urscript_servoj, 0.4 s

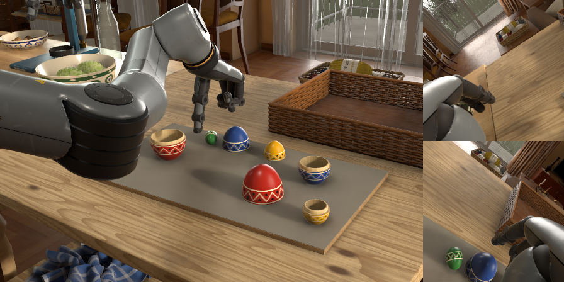R joints 32 66 -32 97 47 -64 47, 656 -385 91, 1 2 -100, 97 -23 0, 70, tips 17 -12 122, 29 106 124, 6 43 75, -13 40 67. L joints 97 36 -62 77 -114 87 -120, 604 -59 298, 0 0 -100, -100 0 0, 96, tips 17 13 122, 29 -106 123, 6 -107 125, -18 -107 121. Torso joints 592. Base. Camera -239 -844 490, 81 43 -41, 45 -89 -5
servoj([0.5573, 1.1536, -0.5601, 1.6935, 0.8142, -1.1209, 0.8257]) # right
rq_move(68) # right
set_thumb([0.017, -0.012, 0.122]) # right
set_index([0.029, 0.106, 0.124]) # right
set_middle([0.006, 0.043, 0.075]) # right
set_ring([-0.013, 0.040, 0.067]) # right
servoj([1.6919, 0.6314, -1.0890, 1.3481, -1.9827, 1.5228, -2.1000]) # left
rq_move(0) # left
set_thumb([0.017, 0.013, 0.122]) # left
set_index([0.029, -0.106, 0.123]) # left
set_middle([0.006, -0.107, 0.125]) # left
set_ring([-0.018, -0.107, 0.121]) # left
set_torso([0.592])
set_base([0.000, 0.000, 0.0000])

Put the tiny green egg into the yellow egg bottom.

servoj([0.5906, 1.1029, -0.5896, 1.6766, 0.7128, -1.1905, 0.9651]) # right
rq_move(118) # right
set_thumb([0.017, 0.000, 0.124]) # right
set_index([0.028, 0.094, 0.125]) # right
servoj([1.6911, 0.6320, -1.0889, 1.3475, -1.9825, 1.5218, -2.1012]) # left
